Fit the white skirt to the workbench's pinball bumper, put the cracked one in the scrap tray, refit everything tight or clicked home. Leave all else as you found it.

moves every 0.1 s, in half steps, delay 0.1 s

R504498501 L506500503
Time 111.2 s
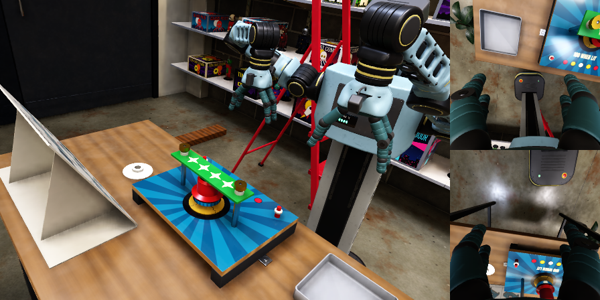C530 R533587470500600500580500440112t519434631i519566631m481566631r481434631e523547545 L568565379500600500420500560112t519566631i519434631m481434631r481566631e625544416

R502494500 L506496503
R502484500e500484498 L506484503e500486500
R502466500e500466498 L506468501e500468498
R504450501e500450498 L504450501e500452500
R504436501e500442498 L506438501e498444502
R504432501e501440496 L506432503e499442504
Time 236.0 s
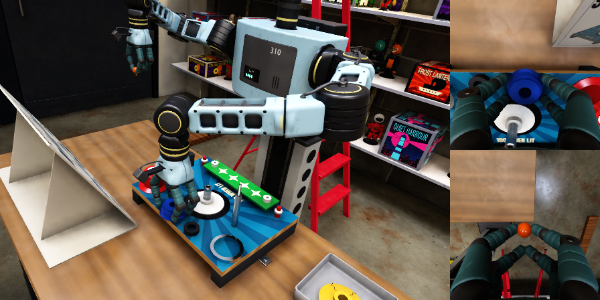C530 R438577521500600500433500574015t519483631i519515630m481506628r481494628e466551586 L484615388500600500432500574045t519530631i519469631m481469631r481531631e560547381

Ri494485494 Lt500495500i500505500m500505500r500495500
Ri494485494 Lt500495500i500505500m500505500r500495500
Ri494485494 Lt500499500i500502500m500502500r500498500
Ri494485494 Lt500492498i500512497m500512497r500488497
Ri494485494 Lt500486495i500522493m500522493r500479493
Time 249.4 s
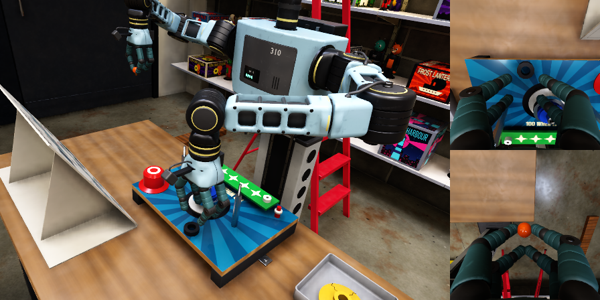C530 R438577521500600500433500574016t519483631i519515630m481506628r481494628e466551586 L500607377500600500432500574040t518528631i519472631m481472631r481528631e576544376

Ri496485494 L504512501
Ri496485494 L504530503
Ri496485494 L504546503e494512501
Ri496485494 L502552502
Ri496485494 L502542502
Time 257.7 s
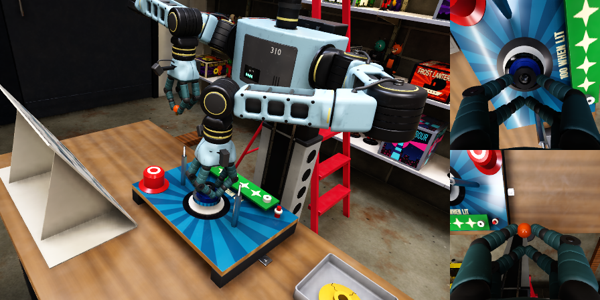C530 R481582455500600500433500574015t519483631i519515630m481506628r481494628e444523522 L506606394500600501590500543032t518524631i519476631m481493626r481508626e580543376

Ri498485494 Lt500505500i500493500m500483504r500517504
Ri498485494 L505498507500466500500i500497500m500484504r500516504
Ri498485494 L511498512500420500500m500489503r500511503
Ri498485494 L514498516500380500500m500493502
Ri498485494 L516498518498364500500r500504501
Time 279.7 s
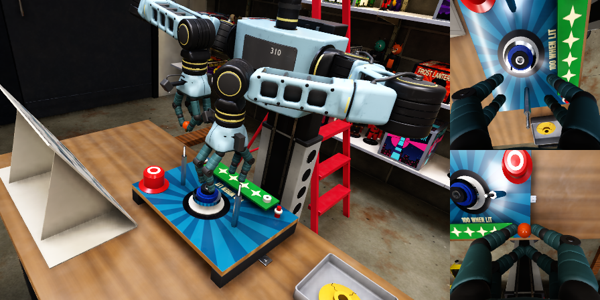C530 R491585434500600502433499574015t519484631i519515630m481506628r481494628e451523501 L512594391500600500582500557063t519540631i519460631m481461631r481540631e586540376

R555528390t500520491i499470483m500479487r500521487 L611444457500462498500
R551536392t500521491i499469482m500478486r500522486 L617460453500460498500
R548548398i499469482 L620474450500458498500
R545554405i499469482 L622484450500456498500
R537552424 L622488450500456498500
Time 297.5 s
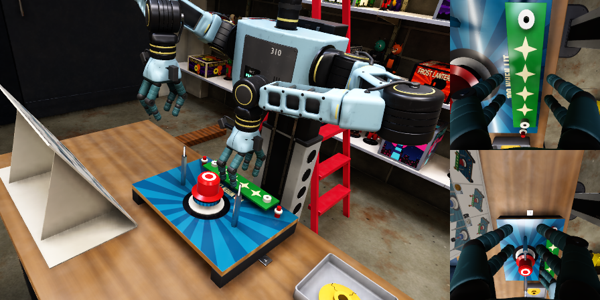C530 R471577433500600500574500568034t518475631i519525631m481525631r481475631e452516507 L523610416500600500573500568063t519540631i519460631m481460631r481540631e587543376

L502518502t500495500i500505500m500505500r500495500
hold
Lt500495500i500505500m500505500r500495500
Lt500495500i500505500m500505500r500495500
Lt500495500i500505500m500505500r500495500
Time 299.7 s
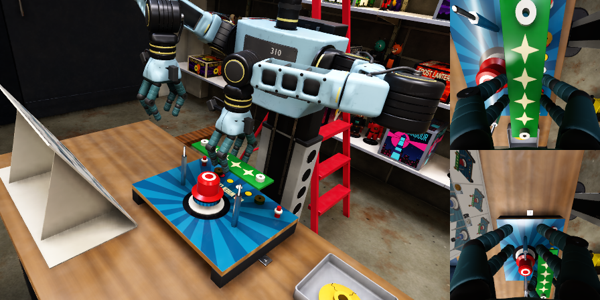C530 R471577433500600500574500568034t518475631i519525631m481525631r481475631e452516507 L514593408500600500573500568046t519530630i519469631m481469631r481530631e584538376

L456452464
L455464462
L457480462
L468500471
L482514483
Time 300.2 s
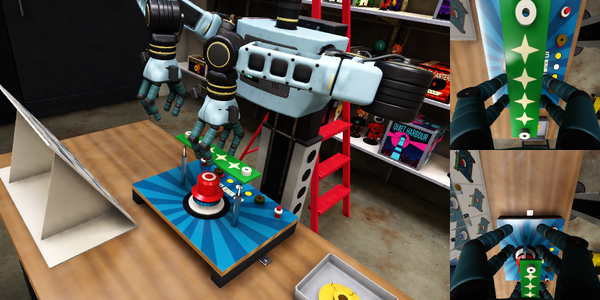C530 R471577433500600500574500568034t518475631i519525631m481525631r481475631e452515507 L505585400500600501573499568046t519530630i519469631m481469631r481530631e578534377

L495514495
hold
hold
hold
hold
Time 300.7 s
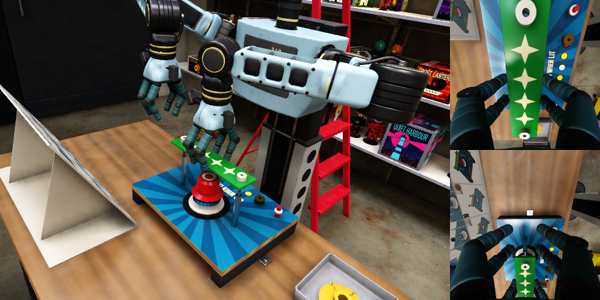C530 R471577433500600500574500568034t518475631i519525631m481525631r481475631e452515507 L503587398500600500573500568046t519530630i519469631m481469631r481530631e577535377

L502506502500502500500
L502512502
L502516500
L500514500
L500512500
L500510502
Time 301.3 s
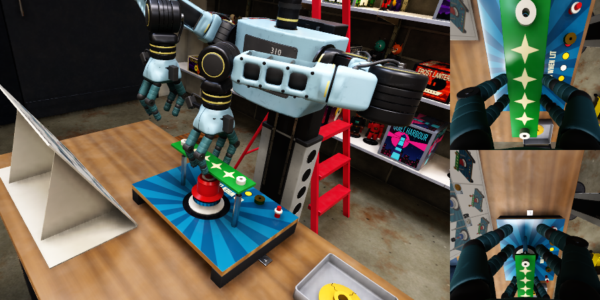C530 R471577433500600500574500568034t518475631i519525631m481525631r481475631e452515507 L503590398500600500574500567046t519530630i519469631m481469631r481530631e577536377

L502512502
L502518502
L502524502
L501526504
L501520504
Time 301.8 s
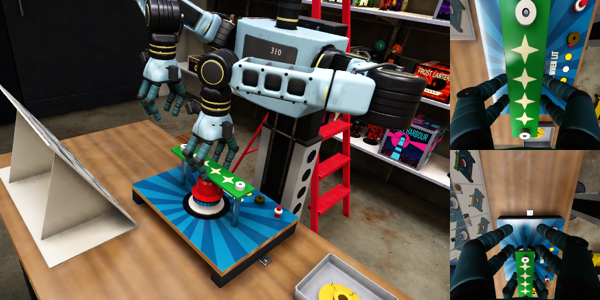C530 R471577433500600500574500568034t518475631i519525631m481525631r481475631e452515507 L503593398500600500574500567046t519530630i519469631m481469631r481531631e577538377

L501514504t500482495i500528491m500528491r500473491
L502506502t500494499i500510498m500510498r500490498
Lt500501500i500499500m500499500r500501500
Lt500503500i500497500m500497500r500503500
Lt500505500i500496500m500496500r500505500
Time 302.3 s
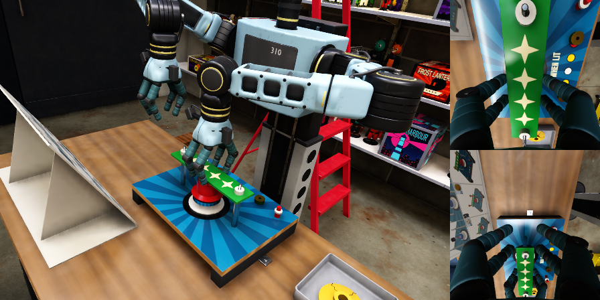C530 R471577433500600500574500568034t518475631i519525631m481525631r481475631e452515507 L503596398500600500574500567048t519531630i519467631m481467631r481531631e577539377

Lt500509500i500492500m500492500r500509500
Li500494500m500494500r500507500
Lt500504500
R504500503500498500500 L502496502i500499500
R516510502500486500500 L502488502
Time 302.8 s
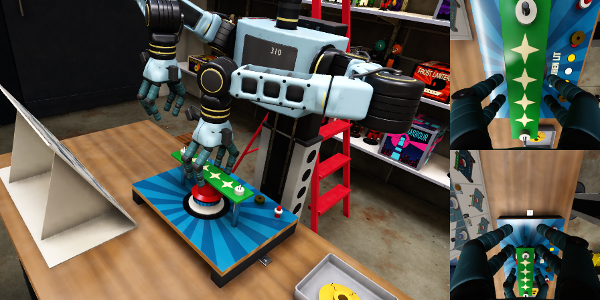C530 R471577433500600500574500568034t518475631i519525631m481525631r481475631e452515507 L503597398500600500574500567064t519540630i519460631m481460631r481540631e577539377

R534522503500466500500 L502478502
R560540502500438500500 L506464503500494500500
R582554503500416500500 L514456504500484500500t500493500i500506500m500506500r500494500
R596564503500400500500 L537460509500456500500t500487500i500512500m500512500r500488500
R605568502500392498500 L561472514500426500500t500487500i500512500m500512500r500488500e553484497
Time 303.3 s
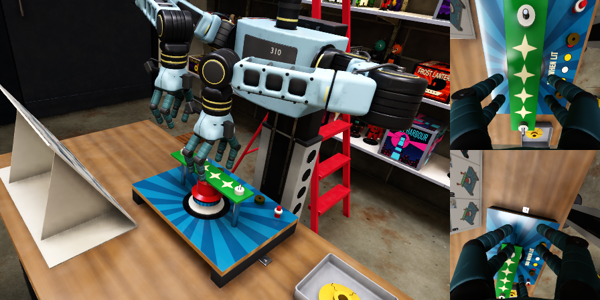C530 R479583433500600500550500587034t518475631i519525631m481525631r481475631e452518504 L504592398500600500572500570062t519539630i519461631m481461631r481539631e578537377

R607570502500390498500e520532444 L584490518500398500500t500499500i500502500m500502500r500498500e571490498
R607570502500390498500 L596508521500382498500t500494499i500511498m500511498r500489498
R604568504498392500500 L602530522500374498500t500497500i500504500m500505500r500495500
R598566503498396498500 L602548522500372498500t500492499i500512498m500512498r500488498
R582554503498414498500 L598568521502378498500t500499501i500500501m500500501r500500501
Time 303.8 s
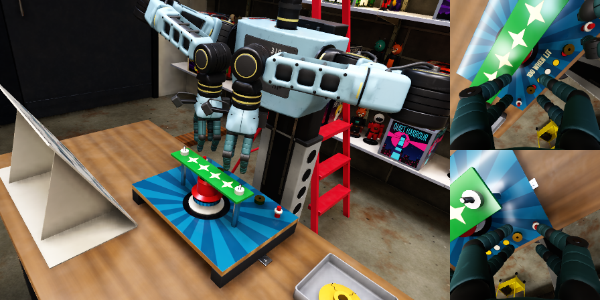C530 R502598433499600501472499596034t518475631i519525631m481525631r481475631e456525492 L520590401499600500510500600036t519526630i519474630m481474630r481526630e593536376

R562540502500434498500 L588578522502388498500t500493498i500512497m500511497r500488497
R536522503498462500500 L570572520502412498500t500502501i500496501m500496501r500504501
L552554515500436498500i500496501m500496501r500504501
L529530510500462498500
hold
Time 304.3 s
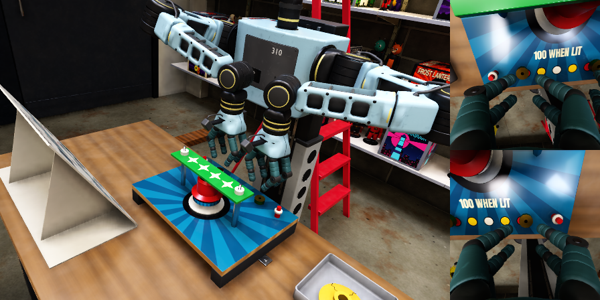C530 R514606433500600500432500574034t518475631i519525631m481525631r481475631e461530484 L538605405500600500438499579030t519524631i519478630m481478630r481522630e610543379

L503504505
L502500502
hold
R501502504 L500502502
R499518504 L500516502
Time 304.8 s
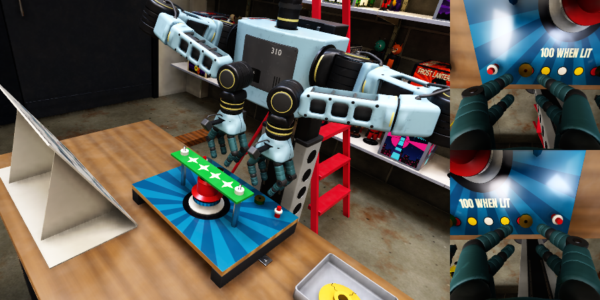C530 R514606433500600500432500574034t518475631i519525631m481525631r481475631e461530484 L540607405500600501432500574035t519525631i519475631m481475631r481525631e611544380

R499536506 L499534504
R499548506 L499546504e492506499
R499550506 L500548502
R499538504500500500500 L500536502498500502500
R501522504t500505500i500494500m500495500r500506500 L500522502t500494500i500506500m500506500r500494500
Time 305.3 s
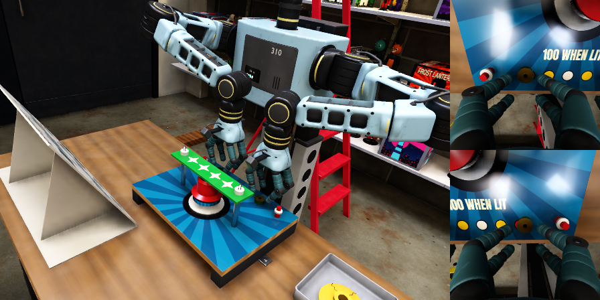C530 R514613434500600500433500574034t518475631i519525631m481525631r481475631e461533483 L539613405500600501432500574035t519525631i519475631m481475631r481525631e610545379

Rt500511500i500488500m500489500r500512500 Lt500495500i500504500m500504500r500496500
R499502504t500509500i500492500m500492500r500508500 Lt500494499i500509498m500509498r500491498
R500502502t500504499i500492498m500492498r500508498 L499502504t500488496i500521493m500519494r500481494
Rt501509496i500483493m500485494r500515494 Lt500482493i500529487m500527488r500472488
Rt501516493i500474488m500477489r500523489 Li500525489m500522490r500478490
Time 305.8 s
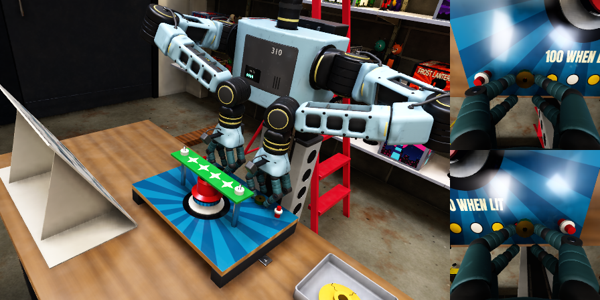C530 R514616434500600500433500574021t518481631i519519631m481516631r481484631e461535483 L539616405500600500432500574021t519519630i519482630m481484629r481516629e610546379

Rt500516493i500474488r500520490 Lt500482493i500525489r500486493
Rt500518493i500473487m500486493r500514492 Lm500512494r500488494
hold
hold
R496488499500492500500 L502484502
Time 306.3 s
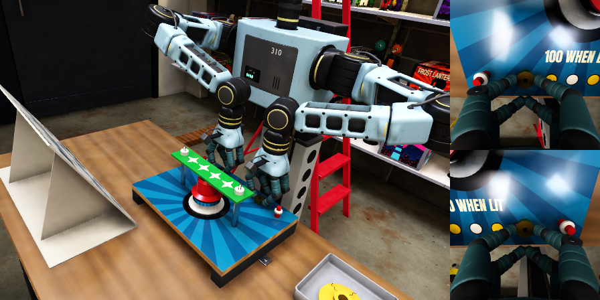C530 R514616434500600500433500574019t519483630i519518631m481506626r481495627e461535482 L539616405500600500432500574019t519518630i519483630m481494626r481505626e610546379

R490472497500480500500 L502464502
R477446489500450500500 L498428500500492500500
R462426483500420498500 L494404497500478500500
R451410475500394498500 L486406486500442500500t500484494i500527488
R443406472500382500500 L479426475500404498500
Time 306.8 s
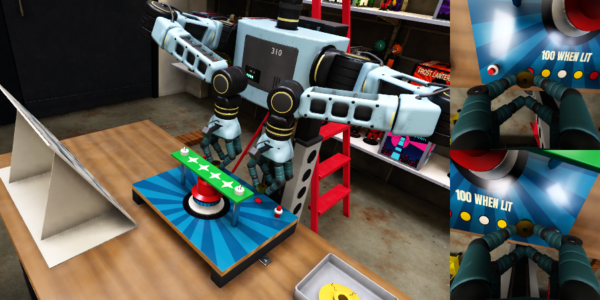C530 R510607431500600500413500549018t519483630i519518631m481506627r481495627e460533485 L539604405499600500427499568019t519517630i519482630m481494626r481505626e611544380

R442410468500376500500 L472448466500376498500e476476495
R440418468500374500500 L471460464500366498500
R442432468500372500500 L469466463500364500500
R442442470500372500500 L471466464500362500500
R442454470500372500500 L471466464498362500500
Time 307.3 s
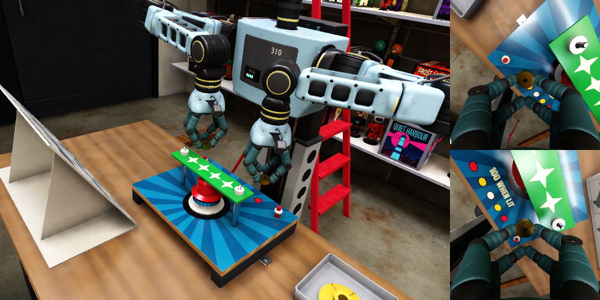C530 R497589424500600500408500460018t519483630i519518631m481506627r481495627e457530489 L533594397500600500401500485019t519518630i519483631m481494626r481505626e608540379

R442462470500374500500e502502498 L471466464498362500500e475482495
R443470472498378502500e503502496 L469468463498364500500e476480495
R449476475498388502500e505502495 L469470463498364500500e475480495
R460496480498414502500 L471474464500364500500e472486496
R475514489500442500500i501472487 L471478464500364500500e472490496
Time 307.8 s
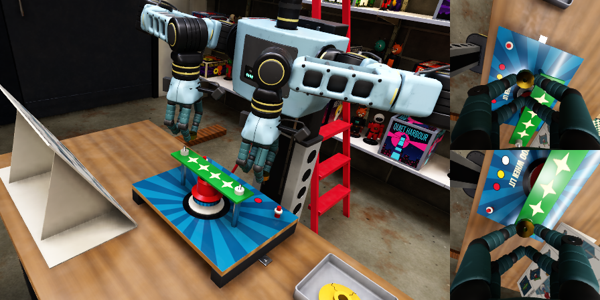C530 R485582417500600500473500404018t519483630i519518631m481506627r481495627e457530489 L527587388501600500461500408019t519518630i519483631m481494626r481505626e603536378

R486518496500470500500 L471486464498364500500e472490496
L471492464498362500500e472492496
Ri501472487 L471496464498364500500e470488498
R501500504i501472487 L470498466498368502500
Ri501472487 L475498472498390502500
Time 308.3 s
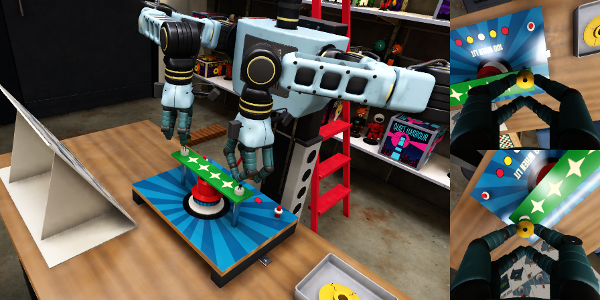C530 R483585416500600500492500400018t519483630i519518631m481506627r481495627e457532488 L520585380501600501558500418019t519518630i519483631m481494626r481505626e597534377

Ri501472487 L483498479498416502500
Ri502472487 L491498489500450500500
Ri502472486 L496498497
Ri502472486
Ri502472486
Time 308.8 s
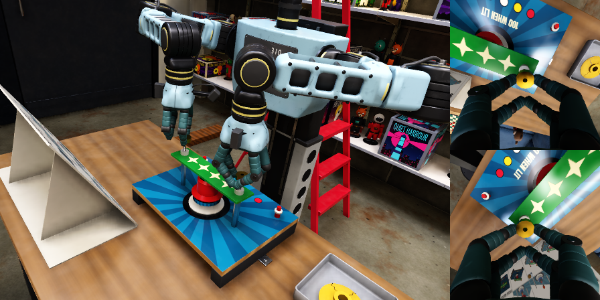C530 R483585416500600500492500400018t519483630i519518631m481506627r481495627e457532488 L517585376500600501589500455019t519518630i519483631m481494626r481505626e594533377

Ri502472486
Ri502472486
Ri502472486
R500504502500494500500i502472486 L499504504498504500500
R498512502500486500500i502472486 L497512506498508500500
R498520502500482500500i502472486 L497520508500512500500
R498522502500486500500i502472486 L497520506
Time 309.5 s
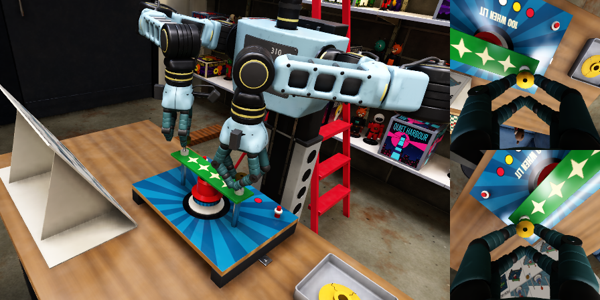C530 R483586416500600500496500400018t519483630i519518631m481506627r481495627e457533488 L517586376501600500588499452019t519518630i519483631m481494626r481505626e593533377

R500522502i502472486 L499520504
R500518502i502472486 L502518502i500527486
R500514502i502472486 L501514504
Ri502472486 L499506504
Ri502472486 L499502504
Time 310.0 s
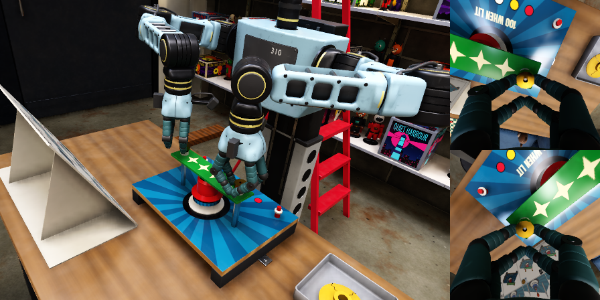C530 R482590415500600500501500400018t519483630i519517631m481506627r481495627e456535488 L517590377500600500586500450019t519518630i519483630m481494626r481505626e593535377

Ri503472487
Ri503472487
Ri503472487
R501500508500526500500i503472486 L497500506500526500500
R504500517500572500500i503472486 L490500511500572500500
R507500523500616500500i503472486 L487498518500616502500e484496500
R511500526500638500500i503472486 L489500523498640502500
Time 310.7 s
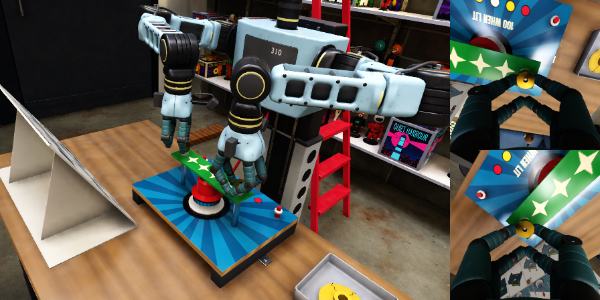C530 R482590416500600500487500401018t519483630i519517631m481506627r481495627e456535488 L516590377500600501578500438019t519518630i519483630m481494626r481505626e593535377

R515500522500646500500i503472486 L493500525498646502500
R520500519500646500500i503472486 L496500526498646500500
R522500515500648500500i503472486e504482501 L500500526500646500500
R525500509500646500500i503472486e508478497 L507500525500648500500
R526500504500648500500i503472486 L511500524500648500500
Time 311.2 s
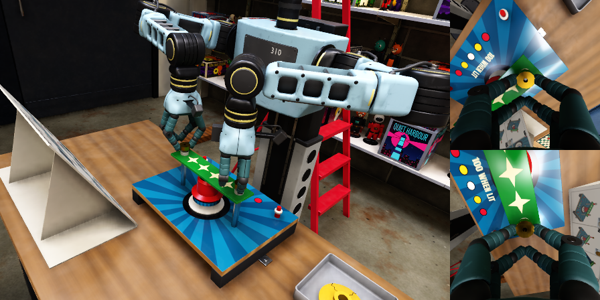C530 R485590420500600500407500462018t519483630i519517631m481506627r481495627e455532490 L515590381500600500485500401019t519518630i519483630m481494626r481505626e591535376

R525500497500648498500i503472486 L515500520500648500500
R523500493500648498500i503472486 L518500517500646500500e516504500
R520500489500646500500i503472486 L521500511500646500500e520504501
R516500484500646500500i503472486 L521500507500646500500e522504501
R513500482500646500500i503472486 L522500501500648500500e522508501
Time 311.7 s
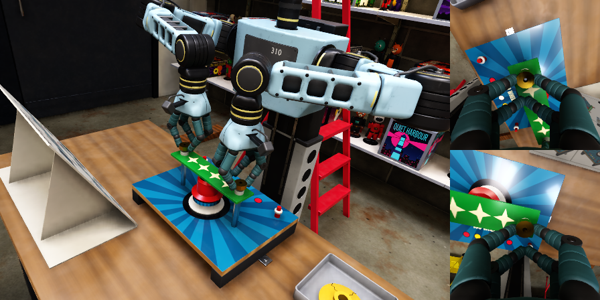C530 R491590419500600500424500565018t519483630i519517631m481506627r481495627e458528488 L518590385500600500405500468019t519518630i519483630m481494626r481505626e594537376

R507500479500648500500t499517494i503472486 L521500497500648500500e518504502
R503500478500648500500i503472486 L519500493500648500500
R497500477498648500500i504472486 L518500488500648500500
R491500479498646500500i504472486 L514500486500646500500
R486500482498646500500i503472486e519482491 L508500483500646500500
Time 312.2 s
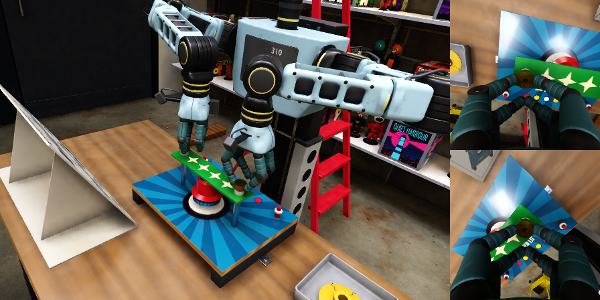C530 R492590414500600500522499597018t518483630i519517631m481506627r481495627e463525484 L523590384500600500428500569019t519518630i519483630m481494626r481505626e599538377

R482500485500646500500i503472486 L505500480500648500500
R479500489500646500500i503472486 L499500480500648500500
R477500493500646500500t501517493i503472486 L495500481500648500500e492500499
R476500499500646500500i503472486 L488500482498646500500e488496498
R475500505500648502500i503472486 L486500486498648500500
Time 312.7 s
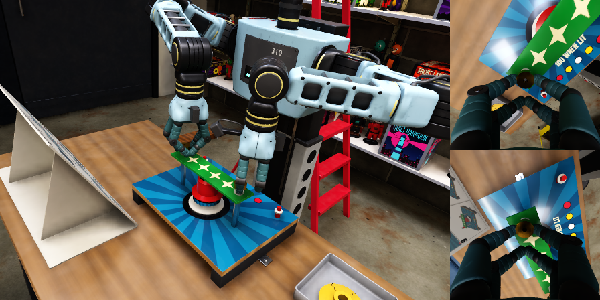C530 R489590411500600500597500526018t518483630i519517631m481506627r481495627e466521483 L524591379500600501528500596019t519518630i519483630m481494626r481505626e600540377

R479500507500622502500t500509497i502485494m500493496r500507496 L485500490498622500500t500492497i500514494m500506497r500494497
R487500508500574502500t499500500i500501500m500501500r500501500 L490500497500576500500t500499500i500499500m500499500r500499500
Rt499498500i500502500m500502500r500498500 Lt500502500i500498500m500498500r500502500
R497500504498508500500t500496500i500504500m500504500r500496500 L498500502t500504500i500496500m500496500r500504500
R500500502t501492500i500507500m500511502r500488502 Lt500507500i500494500m500490502r500511502
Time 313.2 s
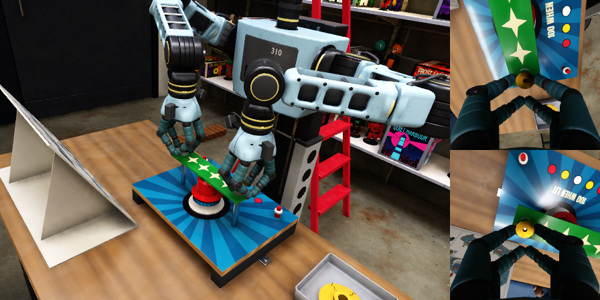C530 R485590411500600500588500452022t517481631i519520631m481508627r481494627e467518484 L522591377500600501586500550022t519519630i519481631m481492626r481506627e598539377

Ri500507500m500514503r500486503 Lt500507500i500494500m500487503r500514503
R506498503500472500500t501497500i500504500m500513503r500487503 L503498506498474500500t500503501m500487504r500513504
R514498502500426500500i500501500m500509502r500491502 L511498512498426500500m500491503r500510503
R520498501500384500500r500494501 L514498518500384500500m500494502
R524498503500362500500m500503501r500496501 L513498522500360500500r500504501e512498502
